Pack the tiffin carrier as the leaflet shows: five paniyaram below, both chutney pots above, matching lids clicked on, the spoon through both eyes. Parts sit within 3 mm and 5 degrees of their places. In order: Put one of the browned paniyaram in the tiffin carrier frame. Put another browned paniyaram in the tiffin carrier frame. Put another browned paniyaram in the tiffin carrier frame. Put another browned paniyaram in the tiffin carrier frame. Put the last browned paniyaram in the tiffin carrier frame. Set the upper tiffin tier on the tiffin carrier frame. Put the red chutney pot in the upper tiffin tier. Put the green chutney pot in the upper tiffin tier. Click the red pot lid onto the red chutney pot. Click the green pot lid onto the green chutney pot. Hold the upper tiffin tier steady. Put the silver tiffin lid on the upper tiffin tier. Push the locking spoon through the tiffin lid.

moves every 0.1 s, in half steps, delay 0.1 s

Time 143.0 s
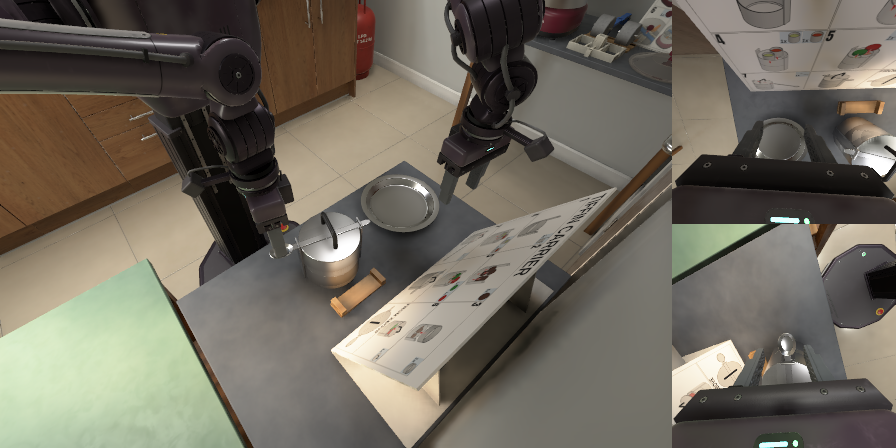C552 R472617331504599491460510591055e407519303 L557614355500600500416500445058e534527424

R423452455e398470499
R433466462e416492499
R456480477
R480488490
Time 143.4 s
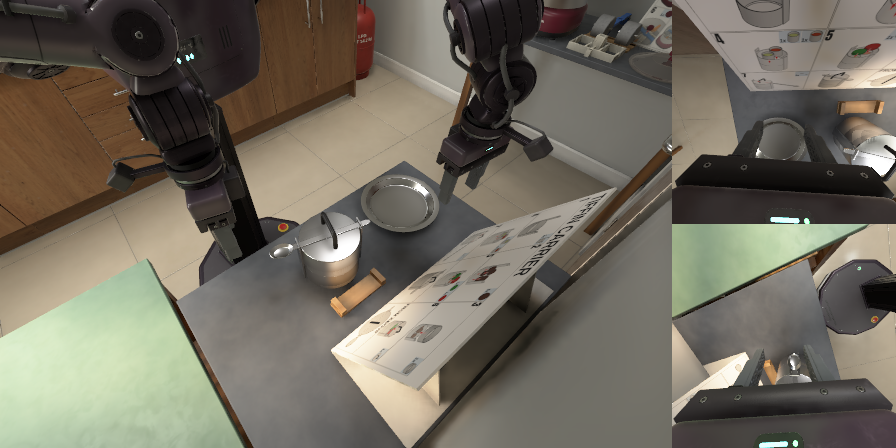C552 R457608322504600491460510591055e388516303 L556614355500600500416500445058e534527424

hold
R500498503
hold
hold
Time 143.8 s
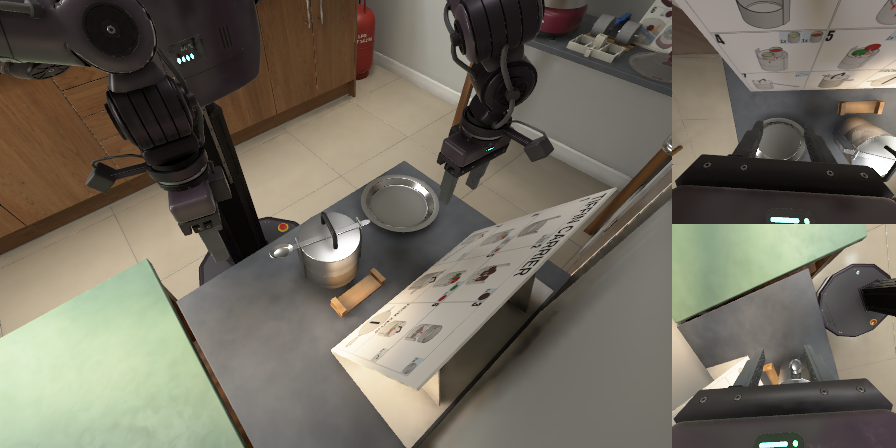C552 R456607321504600491460510591055e387516303 L557615355500600500416500445058e534527424

hold
hold
hold
hold
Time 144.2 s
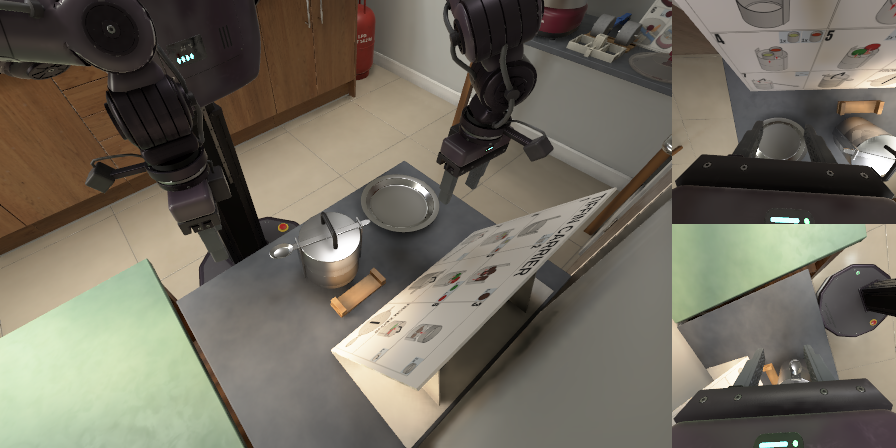C552 R455607321504600491460510591055e387516303 L556614355500600500416500445058e534527424

hold
hold
hold
hold
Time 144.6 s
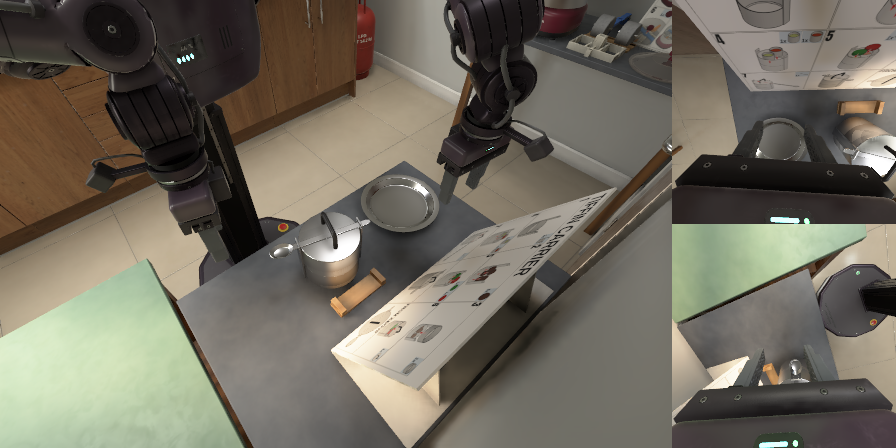C552 R455607321504600491460510591055e387516303 L556614355500600500416500445058e534527424

hold
hold
hold
hold
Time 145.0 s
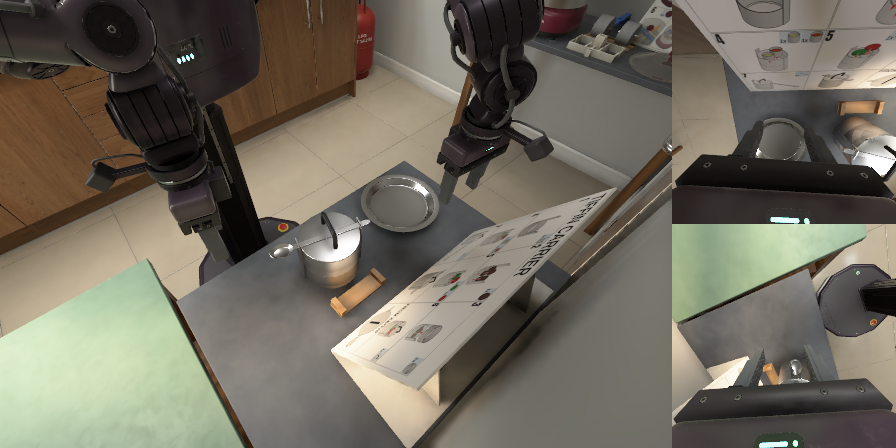C552 R455607321504600491460510591055e387516303 L556614355500600500416500445058e534527424

done
